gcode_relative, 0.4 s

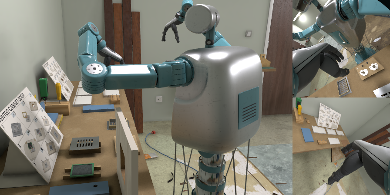R 502 -243 448, 0 0 -100, 100 0 0, 96, tips 15 -12 123, 21 106 124, 4 106 125. L 342 311 328, -3 1 -100, 52 86 -1, 37, tips 15 -21 124, 21 -73 125, 4 -73 125. Base. Camera -630 1052 602, 69 -66 -29, -69 -72 1

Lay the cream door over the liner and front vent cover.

T2 G91 G1 X0.1 Y-0.3 Z0.3
M100 (base) -99.3 72.8 3.1
